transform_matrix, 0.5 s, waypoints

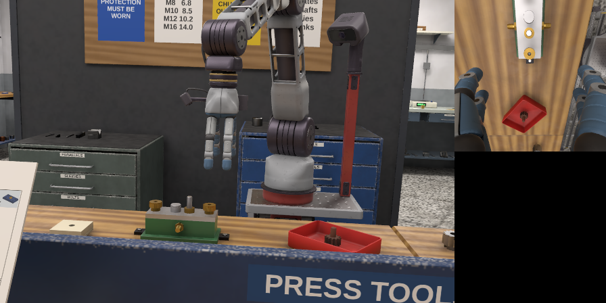R 769 -174 183, 0 0 -100, -100 -1 0, 126, tips 18 -74 147, 18 74 147, -18 74 147, -18 -74 147. Camera 1750 -81 363, -98 -8 -17, -9 100 3
matrix: 0.010 -1.000 0.001 0.769 -1.000 -0.010 0.002 -0.174 -0.002 -0.001 -1.000 0.183; gripper: 0.126; thumb: 0.018 -0.074 0.147; index: 0.018 0.074 0.147; middle: -0.018 0.074 0.147; ring: -0.018 -0.074 0.147

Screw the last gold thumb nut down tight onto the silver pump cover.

done
